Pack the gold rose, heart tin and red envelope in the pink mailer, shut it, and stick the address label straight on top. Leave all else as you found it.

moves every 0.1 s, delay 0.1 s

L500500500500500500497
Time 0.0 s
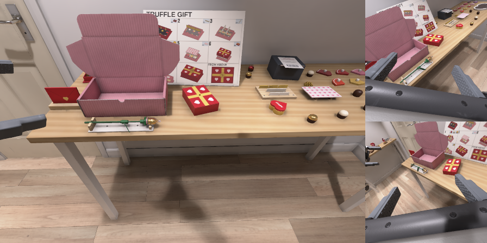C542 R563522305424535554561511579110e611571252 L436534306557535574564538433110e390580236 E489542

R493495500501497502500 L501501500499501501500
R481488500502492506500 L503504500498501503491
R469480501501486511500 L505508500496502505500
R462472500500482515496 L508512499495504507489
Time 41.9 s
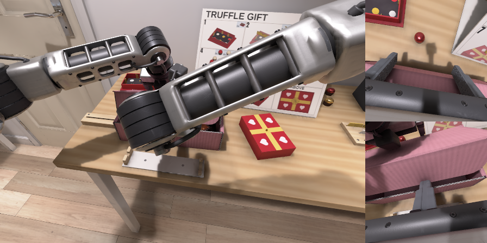C544 R492574325510572569599500486000e554509293 L485582368508585551599499487110e416540308 E509545

R500506502495499501500 L501503499508502500500
R501506502496499501500 L501503499509501499500
R501505503496500500500 L500503499509501499500
L500502499509501499500
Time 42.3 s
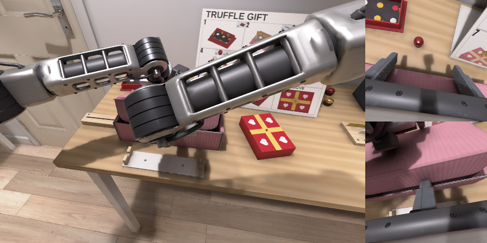C544 R492576325508576564599500487000e555510294 L485581368509578562599499486109e414542306 E509545

L500502499508501500500
R501500502 L500503499505501500500
hold
hold
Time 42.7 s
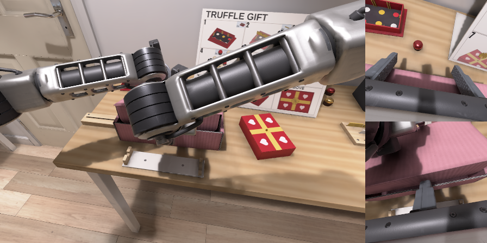C544 R492577325508577563599500487000e555510294 L485581369510573567599499486109e412543306 E509545

hold
R503497496
R506495489
R515492481500498498500
R525490477500496496500 L500502499
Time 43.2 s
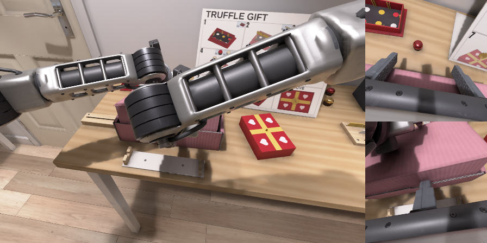C544 R494575321508577564599500487000e558509293 L485581368510573567599499486109e412543305 E509545

R539489481499493492500e532483490 L500496498
R550490489498491489500e542479484 L500488496501501501495
R555492494498489488500 L500476490500500501500
R556493498499489487510 L500469482497500501485
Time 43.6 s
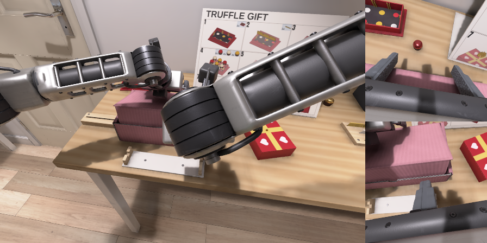C544 R512570314510576564599487499000e575501286 L485577367510574567599500485104e412541306 E509545

R556494501499490487507 L501470469493500501500e498481502
R556495503498490488508 L501475457490499501485e500482502
R556496506498490488500 L502478450489499501500e501485502
R555497508499490488510 L502482451489499502495
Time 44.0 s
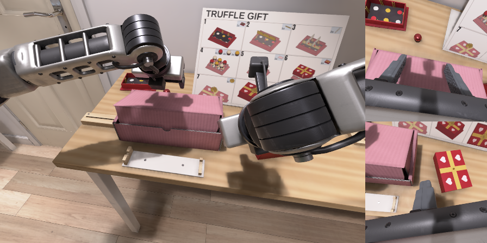C544 R536568315514575564594470515000e597498273 L486565352509580559599499486074e411534306 E509545

R555498509499490488500e542505457 L501497460491499502500
R555498509499490488500 L500511471494499501500
R555497509499490488500e538522454 L499522481
R555497509499490488505e537534453 L499525488
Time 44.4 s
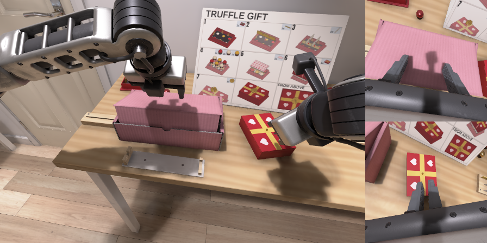C544 R560567319517574565584454529010e615504253 L486565336507586550599500487069e412534306 E509545

R556498509498490488500e529532454 L500526493
R555498509498489488503e521527455 L500526496
R555497509499489488500e514524459 L500522498
R556497509499490488503 L500515499
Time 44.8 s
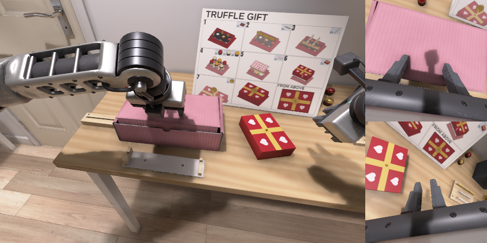C544 R580566322519572566572444541018e623514239 L486574334506586550599500487069e411538306 E509545

R555497509499490488500 L500503500
R554497509499490487503 L499491500
R555497509499490487500 L495479500500501500500
R555497509499489488503 L487473500500502500500
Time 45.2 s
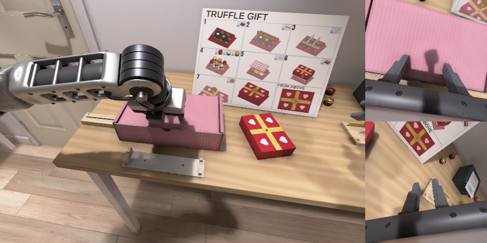C544 R607565327522569569551432553024e626523223 L485575333507586550599500487069e410538305 E509545

R555498509499489488500 L472479500500504500500
R554499510499490489500 L459487500501506500500
R553501512499492490500 L452492500501506499500
R552504515499493491503 L451494500501506499500
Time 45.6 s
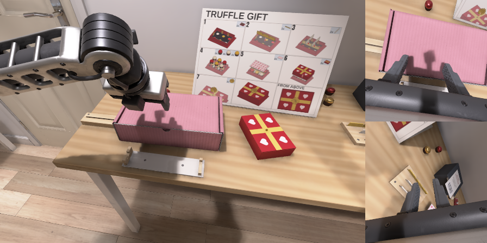C544 R631564331522567571531426560027e627525221 L472567333510586550598500480069e394534295 E509545

R551509518499495493500 L451495500501507500500
R549513520500496495500 L451495500501507501500
R543515520 L451495500500506500500
R535515519 L452495500500506500500
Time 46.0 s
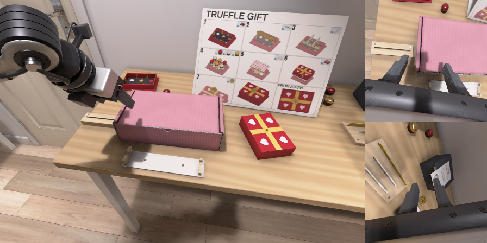C544 R653568339523566572521424562030e626523231 L451565333515585550596500471069e376531273 E509545

R525512515 L456495500501506500500
R516508510 L464496500501505500500
R508505505 L474497500500503500500
L482498500500502500500
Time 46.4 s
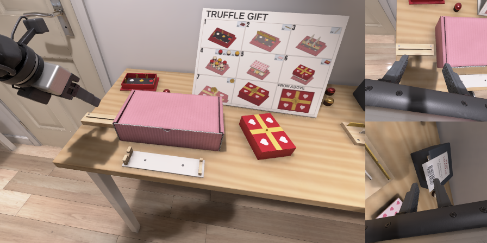C544 R663573344523565572520424562030e624523239 L433563333520585549593499464069e370528257 E509545

L491499500
R499500500
hold
hold
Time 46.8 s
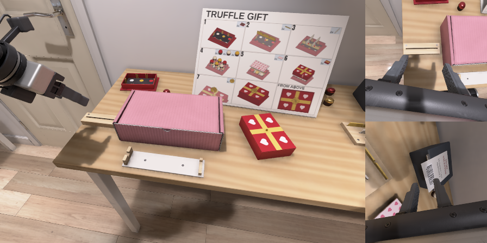C544 R663573344523565572520424562030e624523239 L430562333521585549593499462069e370527255 E509545

R502503506
R504507512
R506510517
R507510518499499500500
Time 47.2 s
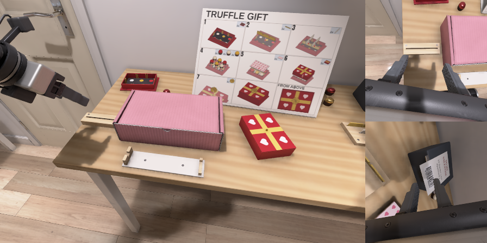C544 R665576349523565572520424562030e623525245 L430562333521585549593499462069e370527255 E509545

R507507517
R506503515
R504496510
R502491505
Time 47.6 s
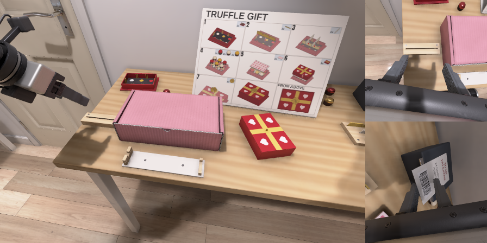C544 R667577354522567571520426564031e619528254 L430562333521585549593499462069e370527255 E509545

R501491503501500499469
hold
hold
hold
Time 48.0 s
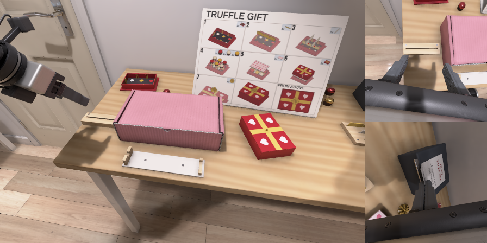C544 R667575355522566572519425563000e619527254 L430562333521585549593499462069e370527255 E509545

hold
hold
hold
R501494501
R501488502
